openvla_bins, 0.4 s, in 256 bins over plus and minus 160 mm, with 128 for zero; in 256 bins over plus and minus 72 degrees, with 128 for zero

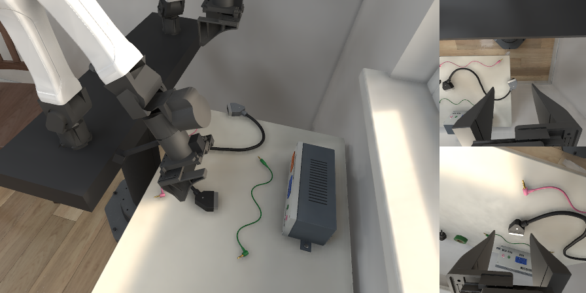R -81 88 623, 40 74 53, 12 -62 77, 70. L -41 -304 751, -6 68 73, 18 -71 68, 75. Camera 1343, 5 -67 -74

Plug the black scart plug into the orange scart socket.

134 134 138 137 152 138 239 128 128 128 128 128 128 255
